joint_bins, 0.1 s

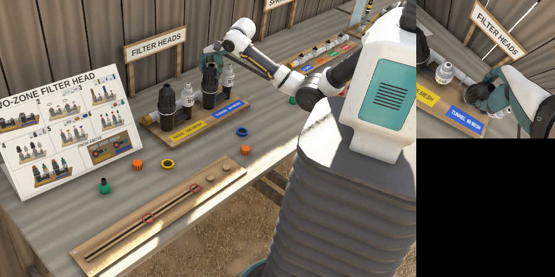R joints 26 7 88 -1 -78 14, 570 -301 174, 0 2 -100, 97 -25 -1, 47, tips 16 17 124, 24 78 126, 6 79 125, -10 41 58, -21 40 53. Torso joints 460. Base. Camera 28 920 987, 30 -70 -65, -89 -45 6

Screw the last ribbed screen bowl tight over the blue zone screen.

133 119 115 98 121 168 85 128 128 128 128 128 128 128 128 128 128 128 128 128 128 128 128 128 128 128
